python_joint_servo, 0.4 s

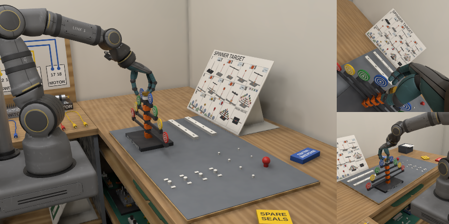R joints 24 -22 41 126 4 35 18, 406 127 191, 1 -1 -100, 100 0 1, 32, tips 13 17 105, 20 62 105, 6 62 105. Torso joints 492. Base. Camera -5 -1044 487, 38 88 -29, 91 -41 -4
arm.servo_j([0.415, -0.386, 0.720, 2.200, 0.061, 0.615, 0.310])
arm.gripper.move(0.032)
arm.move_thumb(0.013, 0.017, 0.105)
arm.move_index(0.020, 0.062, 0.105)
arm.move_middle(0.006, 0.062, 0.105)
torso.move(0.492)
base.move(0.000, 0.000, 0.000)

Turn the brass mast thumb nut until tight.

arm.servo_j([0.353, -0.403, 0.535, 2.250, 0.119, 0.602, 0.137])
arm.gripper.move(0.033)
arm.move_index(0.020, 0.061, 0.105)
arm.move_middle(0.005, 0.062, 0.105)
